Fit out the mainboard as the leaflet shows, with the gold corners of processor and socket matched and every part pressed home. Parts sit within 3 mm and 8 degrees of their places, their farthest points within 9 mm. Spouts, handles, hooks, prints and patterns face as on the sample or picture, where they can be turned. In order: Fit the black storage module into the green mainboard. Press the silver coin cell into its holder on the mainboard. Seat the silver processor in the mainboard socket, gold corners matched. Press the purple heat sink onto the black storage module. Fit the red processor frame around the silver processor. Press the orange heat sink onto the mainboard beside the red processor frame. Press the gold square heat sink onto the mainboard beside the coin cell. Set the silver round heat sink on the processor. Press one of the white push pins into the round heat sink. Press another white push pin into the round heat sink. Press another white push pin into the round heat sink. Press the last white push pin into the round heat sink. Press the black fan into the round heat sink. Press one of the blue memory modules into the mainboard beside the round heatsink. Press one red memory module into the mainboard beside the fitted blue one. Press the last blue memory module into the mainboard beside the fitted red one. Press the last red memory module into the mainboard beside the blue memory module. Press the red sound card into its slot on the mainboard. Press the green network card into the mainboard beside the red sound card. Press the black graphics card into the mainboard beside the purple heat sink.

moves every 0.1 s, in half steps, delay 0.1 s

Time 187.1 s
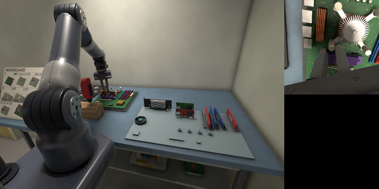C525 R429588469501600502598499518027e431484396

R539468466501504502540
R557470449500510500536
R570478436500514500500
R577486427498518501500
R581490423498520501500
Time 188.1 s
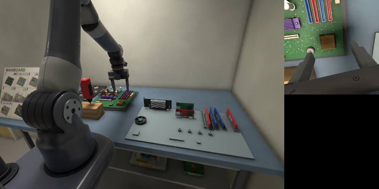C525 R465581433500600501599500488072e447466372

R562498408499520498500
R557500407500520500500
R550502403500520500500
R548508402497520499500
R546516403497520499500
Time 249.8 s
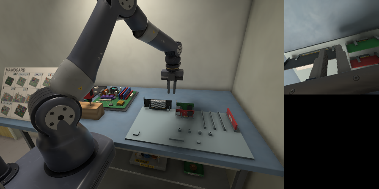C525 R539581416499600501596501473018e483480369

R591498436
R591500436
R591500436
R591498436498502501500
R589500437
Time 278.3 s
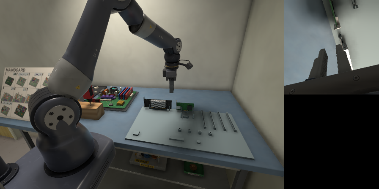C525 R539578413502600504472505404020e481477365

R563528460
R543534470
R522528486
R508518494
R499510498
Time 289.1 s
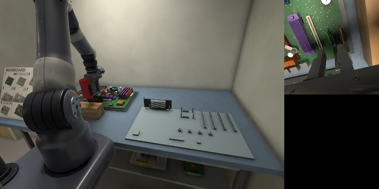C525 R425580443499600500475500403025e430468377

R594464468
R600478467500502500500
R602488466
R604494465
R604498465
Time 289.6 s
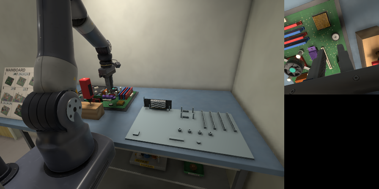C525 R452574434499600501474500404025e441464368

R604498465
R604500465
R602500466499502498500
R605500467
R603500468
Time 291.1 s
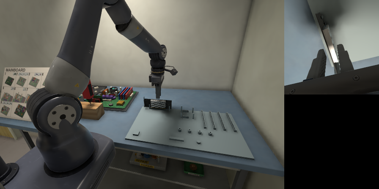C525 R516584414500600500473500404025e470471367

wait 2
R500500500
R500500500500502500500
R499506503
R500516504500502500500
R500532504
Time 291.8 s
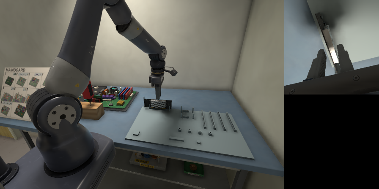C525 R516585414500600500472500404025e471472368

R498540501500502500500
R499534498
R499522498
hold
hold
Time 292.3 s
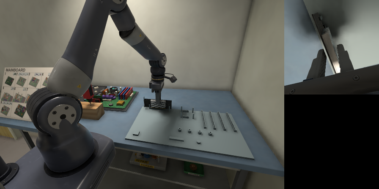C525 R516593415500600500471500404025e474475371

hold
hold
hold
R499500498
R497500499
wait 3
R502498499500500500475
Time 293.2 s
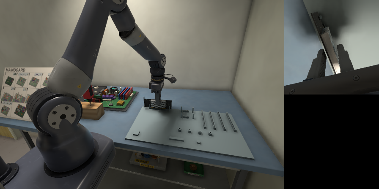C525 R515593415500600500471500404025e473475371

R504498498
hold
hold
hold
R499490498
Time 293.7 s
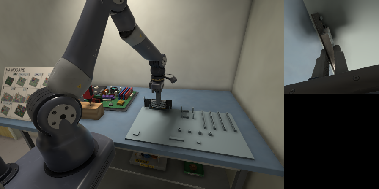C525 R516593415500600500471500404012e474475371

R499480498
R499468498
R497456499
R490442503
R475436509
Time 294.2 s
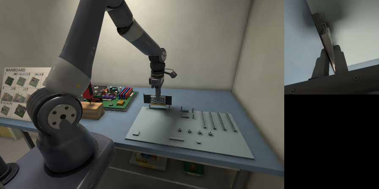C525 R515583415500600500471500404012e470471367

R449440520
R426450528
R411464533500498500500
R406476536
R402488538
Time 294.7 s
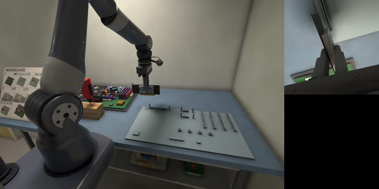C525 R495572423501600500472500404012e457465365

R403494540500498500500
R405498539
R404498537501498502500
R402498538
R402498538
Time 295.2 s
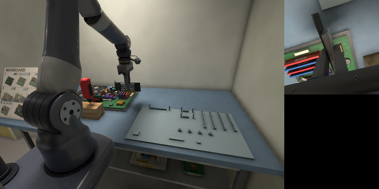C525 R468571434501600500473500404012e446464368

R405502539500498500500
R405504539
R405508539
R406514536501498502500
R412528535
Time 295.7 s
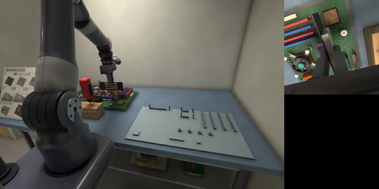C525 R442573446501600500474500403012e437467375

R424540531
R449548520
R473548510502500499500
R491536500
R499522498
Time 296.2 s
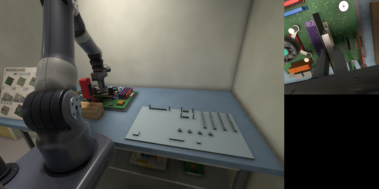C525 R429585451501600500475501403012e431473384

R504508498
R504504498
hold
hold
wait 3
R503496496
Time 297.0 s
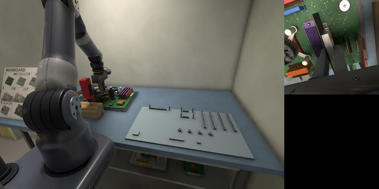C525 R430587451501600501475501403012e431474385

hold
hold
hold
R503504496
R502510495499500503500
R502514495
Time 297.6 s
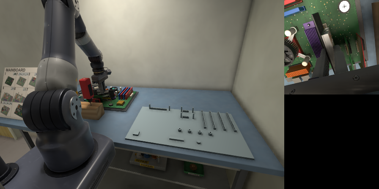C525 R430588450501600500475500403012e432474386

R500514496
R501516497
R501522497
R501528497
R501532497
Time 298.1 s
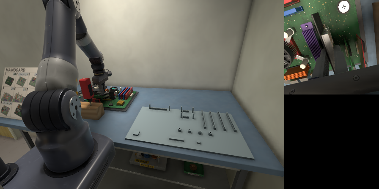C525 R430589450500600501475501403012e432475386

R501536497
R502540499
hold
hold
R501518497
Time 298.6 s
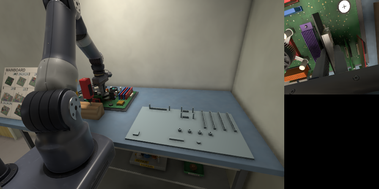C525 R430590450500600501475501403012e432475387

R501504497500500500500
R501500497
hold
hold
R502500499500500500510
R502500499500500500506
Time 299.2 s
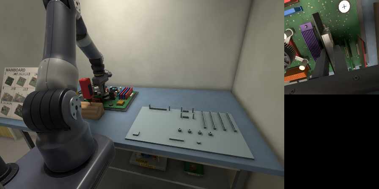C525 R430591450500600501475501403015e432475386

hold
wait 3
R499492498
R499480498
R501466497
R501456497
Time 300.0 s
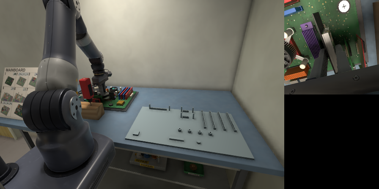C525 R430588450500600501475501403018e432473385

R502462499
R502476499
R501488497
hold
hold
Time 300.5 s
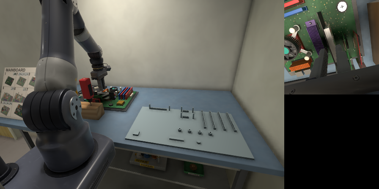C525 R430581450500600501475501403018e432471382

R502500499
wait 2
R501490497500500500540
R503478496500500500540
R509458495501500502540
R520442491501500502540
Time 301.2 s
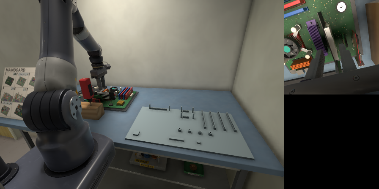C525 R431576450499600501475501403040e433470379

R543434482500500500540
R565436473500500500540
R583450465500500500540
R595466461500500500540
R601480460500500500534
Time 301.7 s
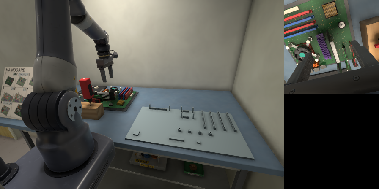C525 R446562443499600501475501403080e437464369

R603490459
R603496459
R602498457
R600500458
R595500461
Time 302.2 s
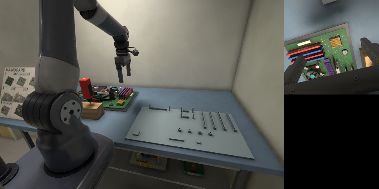C525 R477560431499600501475501403110e448462362

R582502468
R566504474
R544504481
R526504489
R511502494
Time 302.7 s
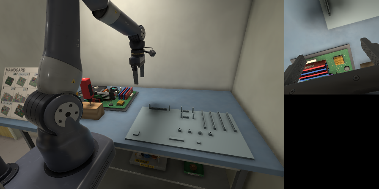C525 R492561425499600501475501403110e453463361

hold
hold
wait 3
R497500499
hold
hold
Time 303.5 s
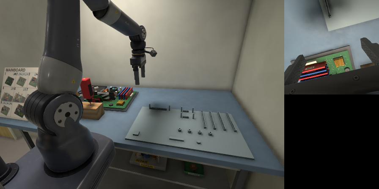C525 R493562425499600501475501403110e454463361

hold
hold
hold
hold
hold
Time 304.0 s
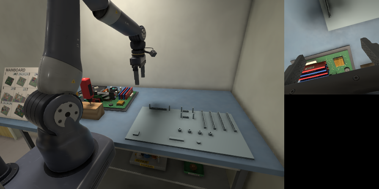C525 R493562425499600501475501403110e454463361

hold
hold
hold
hold
hold
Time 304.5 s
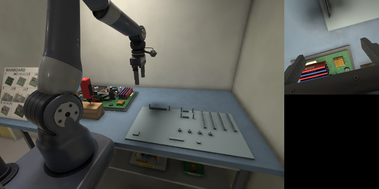C525 R493562425499600501475501403110e454463361

done
